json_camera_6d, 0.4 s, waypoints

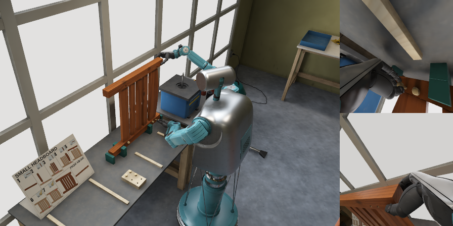R -82 -360 2066, -52 72 -46, -85 -35 40, 38, tips 16 18 124, 19 71 125, 4 71 125. L -84 64 2283, -84 -37 40, -37 -15 -92, 9, tips 15 -33 124, 21 -59 126, 4 -56 124. Base. Camera 1474, 6 -81 -59
{"right": {"position": [-0.082, -0.360, 2.066], "rotation": [-0.123, -0.595, -0.794, -0.848, -0.354, 0.396], "gripper": 0.038, "thumb": [0.016, 0.018, 0.124], "index": [0.019, 0.071, 0.125], "middle": [0.004, 0.071, 0.125]}, "left": {"position": [-0.084, 0.064, 2.283], "rotation": [-0.400, 0.917, 0.009, -0.373, -0.153, -0.915], "gripper": 0.009, "thumb": [0.015, -0.033, 0.124], "index": [0.021, -0.059, 0.126], "middle": [0.004, -0.056, 0.124]}, "base": [0.000, 0.000, 0.000]}

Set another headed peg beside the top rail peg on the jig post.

{"right": {"position": [-0.082, -0.359, 2.067], "rotation": [-0.128, -0.596, -0.793, -0.847, -0.351, 0.400], "gripper": 0.024, "thumb": [0.020, 0.057, 0.111], "index": [0.019, 0.047, 0.118], "middle": [0.005, 0.055, 0.119]}, "left": {"position": [-0.096, 0.058, 2.288], "rotation": [-0.399, 0.917, 0.010, -0.374, -0.153, -0.915], "gripper": 0.000, "thumb": [0.018, -0.056, 0.115], "index": [0.020, -0.040, 0.117], "middle": [0.004, -0.052, 0.122]}, "base": [0.000, 0.000, 0.000]}
